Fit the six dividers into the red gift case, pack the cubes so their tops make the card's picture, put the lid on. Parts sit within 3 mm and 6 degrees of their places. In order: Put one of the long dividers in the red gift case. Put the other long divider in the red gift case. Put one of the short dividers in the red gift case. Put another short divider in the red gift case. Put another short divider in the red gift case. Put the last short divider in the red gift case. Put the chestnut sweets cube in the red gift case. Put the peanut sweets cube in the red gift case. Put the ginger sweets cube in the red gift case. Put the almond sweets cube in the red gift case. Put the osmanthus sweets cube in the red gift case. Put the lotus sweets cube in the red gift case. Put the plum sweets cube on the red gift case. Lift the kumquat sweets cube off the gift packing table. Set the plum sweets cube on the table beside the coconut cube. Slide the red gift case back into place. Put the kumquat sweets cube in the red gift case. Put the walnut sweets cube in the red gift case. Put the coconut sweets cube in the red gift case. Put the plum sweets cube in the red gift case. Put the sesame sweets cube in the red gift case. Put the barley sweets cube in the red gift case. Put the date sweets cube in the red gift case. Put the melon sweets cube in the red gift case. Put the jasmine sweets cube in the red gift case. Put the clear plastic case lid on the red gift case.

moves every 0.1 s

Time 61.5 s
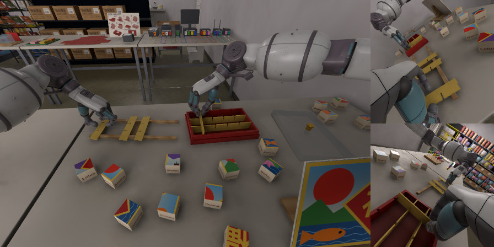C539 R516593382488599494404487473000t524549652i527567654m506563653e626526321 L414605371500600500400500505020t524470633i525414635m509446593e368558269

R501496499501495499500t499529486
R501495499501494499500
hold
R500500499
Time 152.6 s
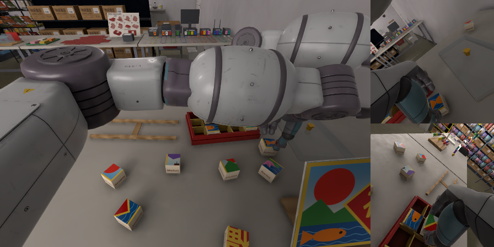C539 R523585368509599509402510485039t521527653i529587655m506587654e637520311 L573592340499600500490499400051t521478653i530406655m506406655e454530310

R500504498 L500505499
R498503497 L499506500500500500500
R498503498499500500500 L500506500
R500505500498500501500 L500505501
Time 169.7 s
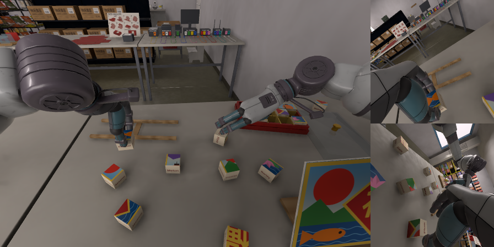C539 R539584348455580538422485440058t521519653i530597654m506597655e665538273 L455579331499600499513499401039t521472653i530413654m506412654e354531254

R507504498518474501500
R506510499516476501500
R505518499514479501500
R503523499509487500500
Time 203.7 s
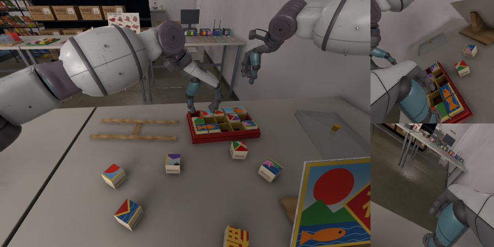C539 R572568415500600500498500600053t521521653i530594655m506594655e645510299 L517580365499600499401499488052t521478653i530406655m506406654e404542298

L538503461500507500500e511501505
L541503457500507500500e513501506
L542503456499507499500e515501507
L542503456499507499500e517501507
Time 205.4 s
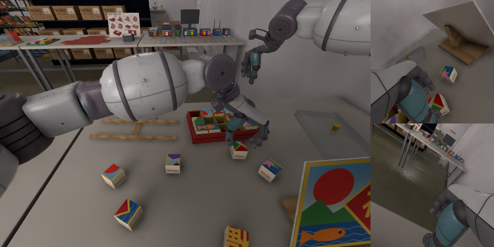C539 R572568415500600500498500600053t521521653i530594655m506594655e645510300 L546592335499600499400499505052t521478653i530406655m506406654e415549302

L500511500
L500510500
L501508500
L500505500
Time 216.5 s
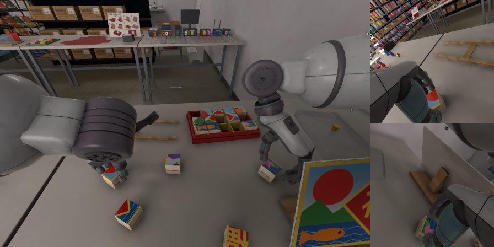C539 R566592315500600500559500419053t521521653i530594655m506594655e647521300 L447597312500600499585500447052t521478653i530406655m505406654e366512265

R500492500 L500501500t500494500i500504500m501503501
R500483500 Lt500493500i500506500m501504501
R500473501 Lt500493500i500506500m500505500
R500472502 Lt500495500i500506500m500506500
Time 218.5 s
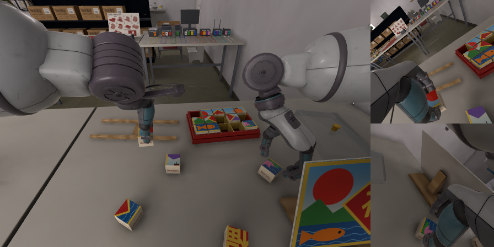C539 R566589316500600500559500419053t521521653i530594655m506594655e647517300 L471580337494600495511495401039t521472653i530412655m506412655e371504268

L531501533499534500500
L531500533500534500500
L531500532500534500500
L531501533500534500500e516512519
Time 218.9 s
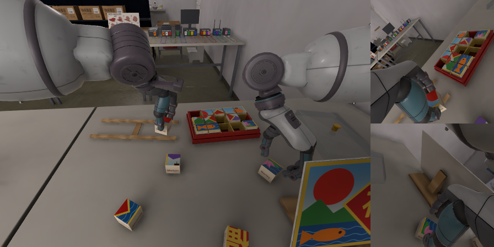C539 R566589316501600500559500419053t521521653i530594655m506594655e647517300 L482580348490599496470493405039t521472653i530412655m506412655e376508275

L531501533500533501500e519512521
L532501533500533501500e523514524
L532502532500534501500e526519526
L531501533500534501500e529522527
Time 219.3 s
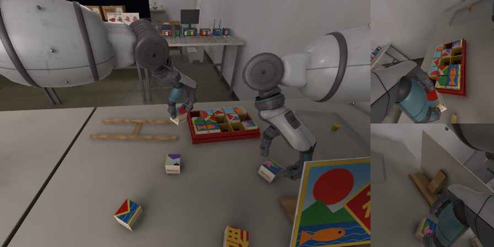C539 R566589316501600500559500419053t521521653i530594655m506594655e647517300 L496580363487599501426491433039t521472653i530413655m506412655e386513284

L531501532500534501500e533525528
L531501532500533501500
L531503531501533502500
L529506529501531502500
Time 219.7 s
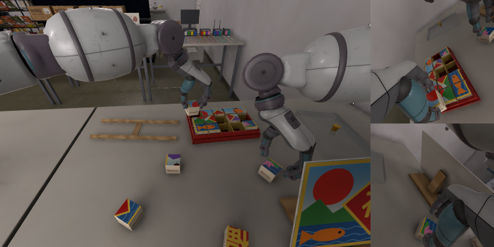C539 R566589316501600500559500419053t521521653i530594655m506594655e647517300 L509581376487599506404489474039t521472653i530413655m506412655e401524296

R500500500 L520512520501522501500
L509517510e518514510
L501513503501503500500e505505503
hold
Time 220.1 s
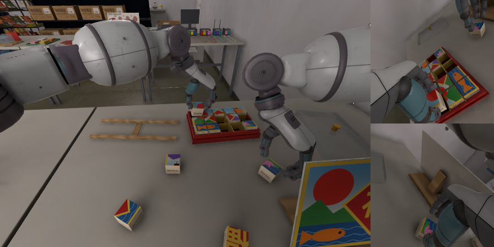C539 R566589316500600500559500419053t521521653i530594655m506594655e647517300 L513586380487599508401488488039t521472653i530413655m506412655e411530301

L500500499
hold
hold
R500501500 L499501500
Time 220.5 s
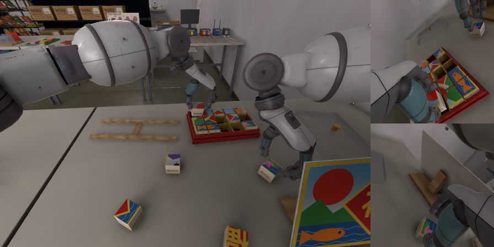C539 R566589316500600500559500419053t521521653i530594655m506594655e647517300 L513586380488599509401489488039t521472653i530413655m506412655e410530301

R500503500500500501500 L498502500500499501500
R500504500 L497503500
R500505500 L499504500
R500505500 L500504499
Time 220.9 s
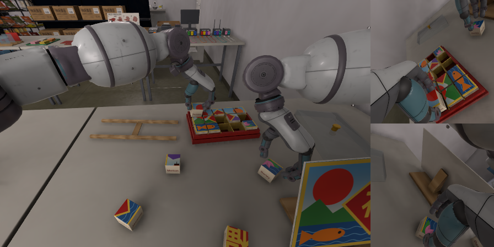C539 R566591316500600500559500419053t521521653i530594655m506594655e647518300 L512587380487599509402488487039t521472653i530413655m506412655e410531301

R500506500 L502503498
R500505500 L502502498
R500505500 L501503499500500499500
R500505500 L499504501498500498500
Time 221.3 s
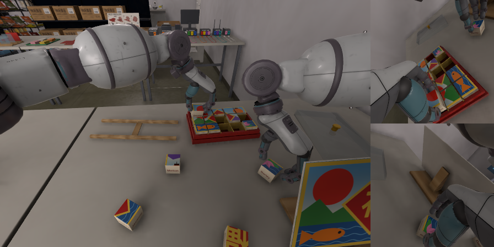C539 R566593316499600500559500419053t521521653i530594655m506594655e647518300 L513589380487599509401489487039t521472653i530413655m506412655e410531301

R500505500 L496505503497499495500
R500504500 L496506503495499494500
R500504500 L495506503495500493500
R500504500 L496504503495500493500
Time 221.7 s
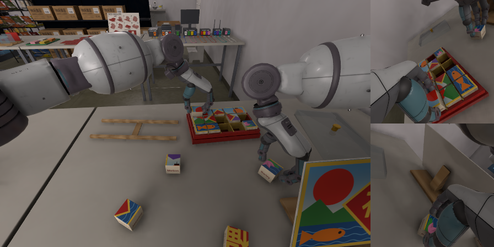C539 R566595316500600500559500419053t521521653i530594655m506594655e647519300 L512591380496600502401496488039t521472653i530413655m506412655e409537300

R500503500 L497503502
hold
hold
hold
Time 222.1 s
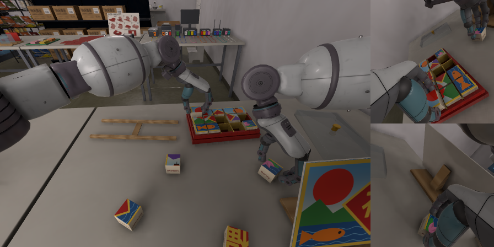C539 R566595316500600500559500419053t521521653i530594655m506594655e646519300 L511591381498600500401498487039t521472653i530413655m506412655e408540300

hold
Rt501503500i500498500m500497500 Lt501492499i500505499m500503499
R500501500t501507500i500494500m500494500 Lt500497500i500502500m500501500
L501499500t500501500i500499500m500499500
R500501500t500505500i500494500m500494500
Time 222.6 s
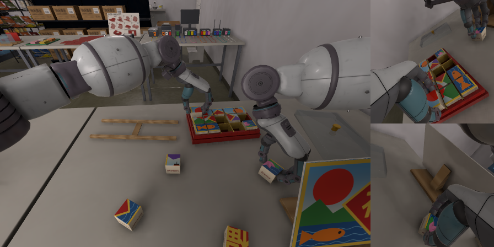C539 R566596316500600500559500419043t522527653i530590655m506589655e647519300 L511591381498600500401498487041t521473654i530412655m506411655e408540300

Rt499500500i500498500m500498500 Li500499500m500499500
Rt500504499i500497499m500499499 Lt500501500i500499500m500499500
Rt500508499i500495499m500498499 Lt500503500i500497500m500497500
R500498500t501512498i500494499m500497499 L499499500t500505500i500495500m500495500
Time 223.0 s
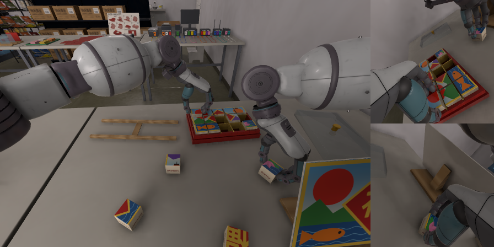C539 R566596316500600500559500419041t522527653i530588655m506588655e646519300 L511591381498600500401498487045t521475653i530410655m506409655e408540300

R500488500t501511498i500494499 L500491500t500504500i500496500m500496500
R499476501501501500500t501511498i500492499m500495499 L500482500t500502500e500488500
R498465505501506500500 L500474500e502483501
R497461509501514500500 L500473498500501500500e501484500
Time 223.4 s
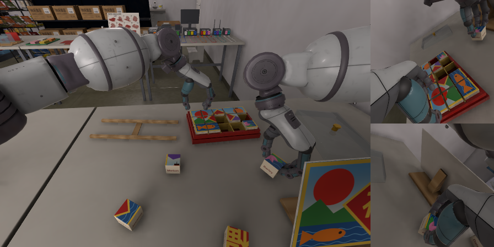C539 R565587317499600501556501417040t522528653i530588655m506588655e647517299 L511585381498600501401498487052t521478653i530406655m506405655e408536300

R494470517502523501500 L502482487499506500500
R492483522502530501500e502500497 L503494474499513500500
R491494526502533501500e504504497 L505501457500523500500
R491498526502534501500 L507501444500530500500
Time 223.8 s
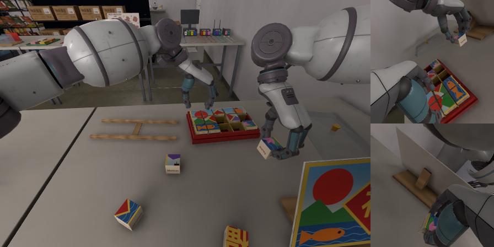C539 R562579325499600504522504402040t522528653i530588655m506588655e648515297 L512580371498600501400498504052t521478653i530406655m506405655e406535299

R491500525503533502500 L509501435499534500500e495510498
R492500524503533502500 L509501432498535500500e498508499
R492500524503534502500 L509502432498536500500e504508502
R491500525504534502500 L510502432498536501500e507509503
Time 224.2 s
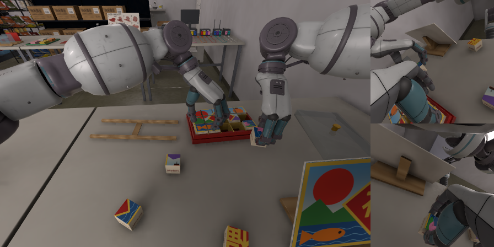C539 R559578335500600507475507403040t522528653i530588655m506588655e650517296 L516581345499600501413499550052t521478653i530406655m506405655e405539299

R491501525504534502500 L510502432498536501500e511508505
R491500525504534502500 L509501432498536500500e511506505
R491500525503534502500 L509501432498536500500e514506506
R490500525504533502500 L509501432498536501500e519505508
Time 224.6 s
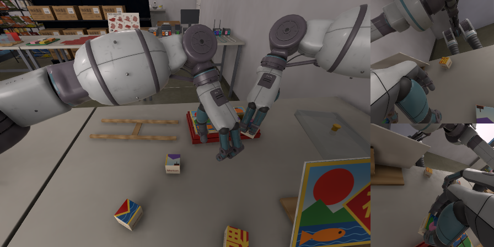C539 R556578344503599510438510422040t522528653i530588655m506588655e652519293 L518581321500600501442499582052t521478653i530406655m506405655e408541300

R490500525504533502500 L510502431498536501500e523505509
R491500525504534502500 L509502432499536501500e526505510
R491501525504534502500 L509502431499536501500e531504511
R491504524504532502500 L509503433498535501500e534501511
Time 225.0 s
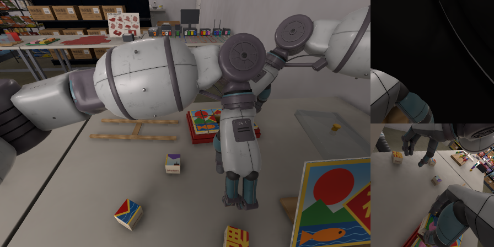C539 R552578354507599512409511460040t522528653i530588655m506588655e654520290 L522581294500600501488499599052t521478653i530406655m506405655e418543304

R493511517503522502500 L509508440498531500500e532486510
R497518509502512501500 L507514452499525500500e528475507
R499515502 L504520471499515501500e517475504
R499506501 L502521488e508488502
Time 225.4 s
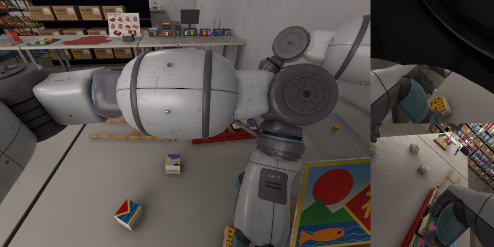C539 R550584361509599512401511487040t522528653i530588655m506588655e654521290 L525587271499600501529499596052t521478653i530406655m506405655e428536307

L500516497499501500500e501500501
hold
hold
R501499499
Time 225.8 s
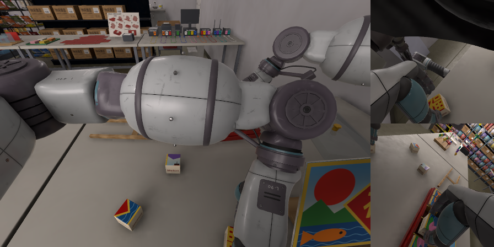C539 R550584361509599512401511487040t522528653i530588655m506588655e655521290 L525590270499600500530500595052t521478653i530406655m506405655e429535307

L500500500
R501501500 L500501501
R501502500500499500500 L500504501
R502504500499498500500 L500505500
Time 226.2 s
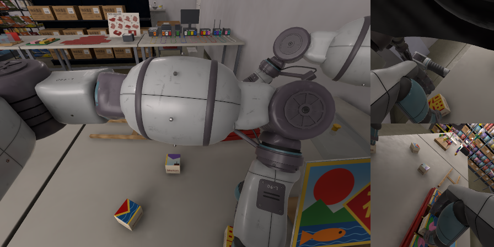C539 R550584361509599513402511486040t522528653i530588655m506588655e655521289 L525590271499600500530500595052t521478653i530406655m506405655e429535307

R501504500 L500505500
R500504499 L500505500
R498502497 L500506500
R498502497 L500506500
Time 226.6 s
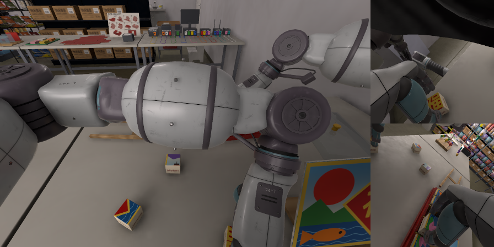C539 R550586360509599512402511485040t522528653i530588655m506588655e655522290 L525593271499600500530500595052t521478653i530406655m506405655e429537307

R499503499499500501500 L500505500
R501505501498500502500 L500505500
R503506503496501503500 L500505500
R504505504494501504500 L500504500
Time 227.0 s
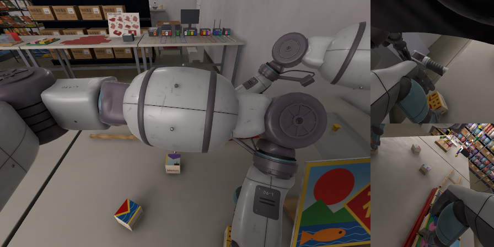C539 R550587360506599509401508485040t522528653i530588655m506588655e655522290 L525595271499600500530500595052t521478653i530406655m506405655e429538307

R504505505493500505500 L500504500
R503504504493500505500 L500504500
R501503503496500504500 L500503500
hold
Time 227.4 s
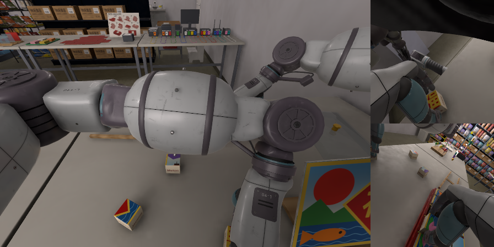C539 R551589361500600501401500485040t522528653i530588655m506588655e654523291 L525596271499600500530500595052t521478653i530406655m506405655e429539307

R500500500500500500500
hold
Lt500498500i500501500m500501500
R500499500t501505499i500496499m500498499 Lt500495500i500504500m500504500
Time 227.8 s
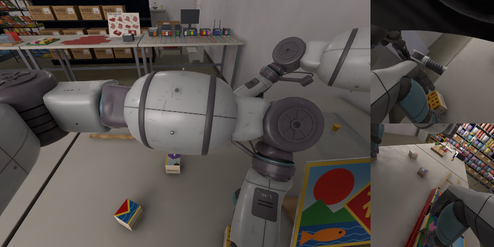C539 R551589361500600500401500485040t522528653i530588655m506588655e654523291 L525596271499600500530500595051t521477653i530406655m506406655e429539307

Rt500499500i500501500m500501500 L500501500t500494500i500505500m500506500
Lt500495500i500505500m500506500
R500499500i500501500m500501500 Lt500496500i500505500m500506500
Rt500499500i500501500m500501500 Lt500500499i500501500m500501500
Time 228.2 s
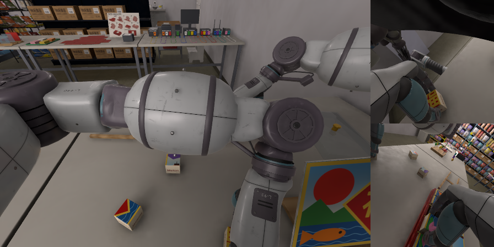C539 R551588361500600500401500485043t522526653i530589655m506589655e654523291 L525597271499600500530500595041t521473654i530412655m506412655e429540307

Ri500502500m500502500 Lt500496499i500502499m500501499
Rt500495500i500506500m500505500 Lt501491499i500504499m500502499
Lt501488498i500506499m500503499
R500495500t500497500i500503500 L500493500e500493500
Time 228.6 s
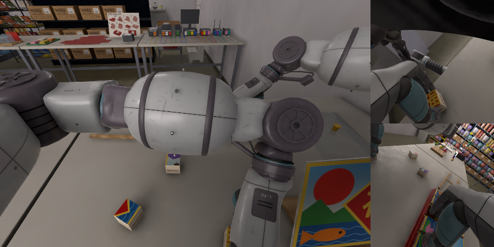C539 R551588361500600500401500485052t522522653i530595655m506594655e654523291 L525597271499600500530500595040t522472653i530412655m505412655e429540307

R500486500 L500481500i500508499m500505499e500486500
R500477500 L500468504500496500500e496480498
R500472499 L501460511500490500500e490478497
R501480504500502500500 L502465521500480500500e481478494
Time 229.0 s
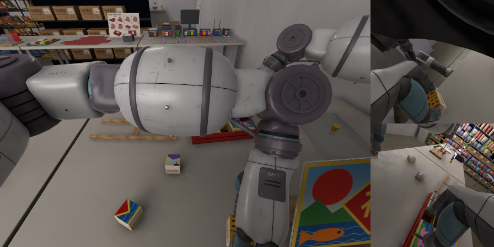C539 R551579361500600501401500485053t522522653i530595655m506594655e654521291 L525584274499600500521500598039t522472653i530412655m505412655e427533306

R504495512500506500500 L503479529501472500500e477487493
R510500528500512500500 L504492534501467500500e471492491
R516497542499519500500 L504499535501465499500e470495490
R520488554500525500500 L504500536502465499500e473495490
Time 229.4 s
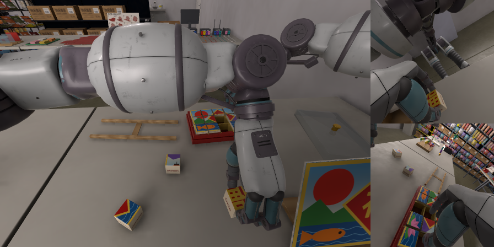C539 R555578371500600500400500500053t522522653i530595655m506594655e654520291 L527580285499600501482499598039t522472653i530412655m505412655e417528303

R521486557500527500500 L504500535502465499500e475495490
R522486558501528500500 L504500535502465499500e475491489
R522487559501528499500 L504500535502465499500e478488489
R521487558501527499500 L504501535502465499500e479488489
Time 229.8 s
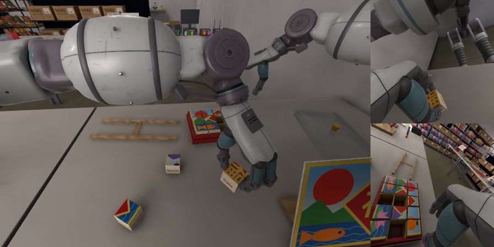C539 R564572397500600499409500542053t522522653i530595655m506594655e650516295 L529580301497600503433496574039t522472653i530412655m505412655e408524299

R520487556501526499500 L504501535502465499500e483487490
R518489547501522499500 L504500535503465499500e486481490
R513491535502517499500 L504500535503465500500e488477490
R508495521502510500500 L505500535502465500500e493473491
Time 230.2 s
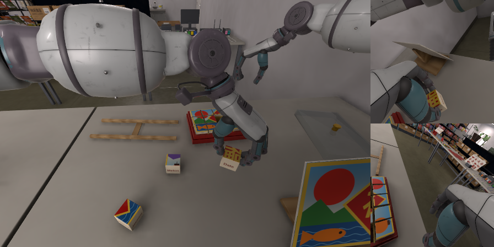C539 R570569413500600498423501564053t522522653i530595655m506594655e644511300 L530580313495600504408494540039t522472653i530412655m505412655e403517295

L505500535502465500500e497468491
L505501535502465500500e504463492
R500500500501500499500 L505500535502466500500e510458492
R500499500 L505500535502466501500e517459494
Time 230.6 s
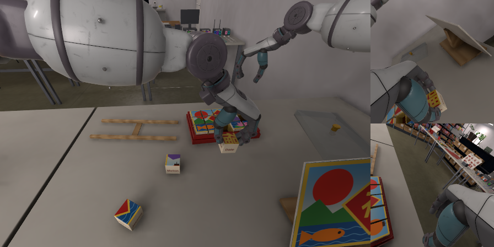C539 R571568415499600500426500567053t522522653i530595655m506594655e644510301 L532581327492600502401492492039t522472653i530412655m505412655e405503293

L504501534502465501500e516477499
L504501535502465502500e515495505
L504501537501465502500e518497507
L505501536501465502500e521500509
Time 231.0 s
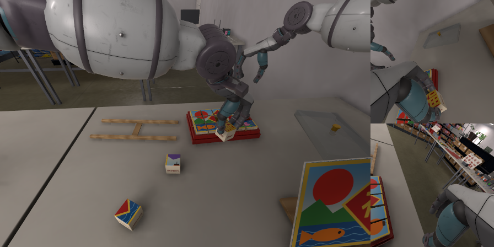C539 R571568415500600500426500567053t522522653i530595655m506594655e644510301 L534581343489599497420490441039t522472653i530412655m505412655e411498294

L505500536502465502500e527496509
L505501535502465502500e530495509
L505501536501465502500e532501511
L504501536501465503500e534505512
